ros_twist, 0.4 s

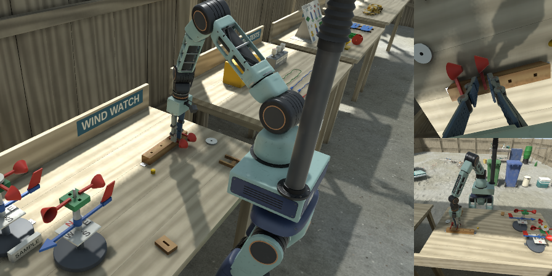R 509 -190 65, 5 0 -100, 1 100 0, 24. Base. Camera -249 1006 919, 39 -76 -52, -86 -50 9

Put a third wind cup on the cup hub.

twist: {linear: {x: 0.001, y: 0.000, z: -0.020}, angular: {x: 0.00, y: 0.00, z: 0.00}}
gripper: {position: 0.024}
cmd_vel: {linear: {x: 0.000, y: 0.000}, angular: {z: 0.000}}
